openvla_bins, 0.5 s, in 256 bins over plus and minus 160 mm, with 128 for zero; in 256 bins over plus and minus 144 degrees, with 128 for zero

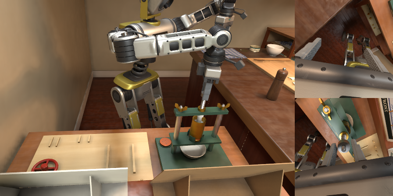R 212 -16 737, -5 84 54, -17 52 -83, 37. L 390 -315 1078, -5 84 53, -69 36 -63, 110. Base. Camera 703, 5 -84 -54

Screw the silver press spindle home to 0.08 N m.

128 128 128 128 129 128 49 128 128 128 128 128 128 255 128 128 128
